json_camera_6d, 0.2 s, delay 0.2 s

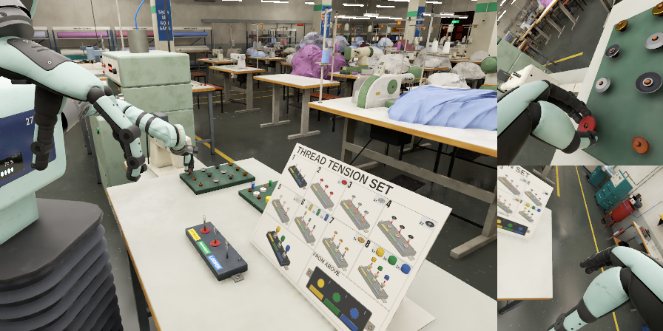R -153 -3 314, 1 93 37, 99 5 -14, 81, tips 13 -10 103, 18 89 104, 3 90 105. L -238 20 1318, 1 92 39, -11 39 -91, 19, tips 13 -23 104, 20 -54 106, 5 -56 105. Base. Camera 1336, -1 -93 -37
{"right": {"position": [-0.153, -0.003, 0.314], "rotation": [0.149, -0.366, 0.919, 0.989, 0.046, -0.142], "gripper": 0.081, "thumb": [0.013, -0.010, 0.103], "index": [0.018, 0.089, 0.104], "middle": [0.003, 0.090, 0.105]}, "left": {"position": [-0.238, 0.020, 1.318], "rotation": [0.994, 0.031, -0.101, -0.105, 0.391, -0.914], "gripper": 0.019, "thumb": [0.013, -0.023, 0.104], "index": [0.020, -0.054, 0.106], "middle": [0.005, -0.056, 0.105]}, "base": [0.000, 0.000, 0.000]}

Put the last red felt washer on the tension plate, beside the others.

{"right": {"position": [-0.153, -0.003, 0.314], "rotation": [0.150, -0.366, 0.918, 0.989, 0.046, -0.143], "gripper": 0.081, "thumb": [0.013, -0.010, 0.103], "index": [0.018, 0.089, 0.104], "middle": [0.003, 0.090, 0.105]}, "left": {"position": [-0.226, -0.010, 1.290], "rotation": [0.992, 0.036, -0.118, -0.123, 0.390, -0.913], "gripper": 0.005, "thumb": [0.014, -0.031, 0.103], "index": [0.019, -0.049, 0.105], "middle": [0.005, -0.053, 0.104]}, "base": [0.000, 0.000, 0.000]}
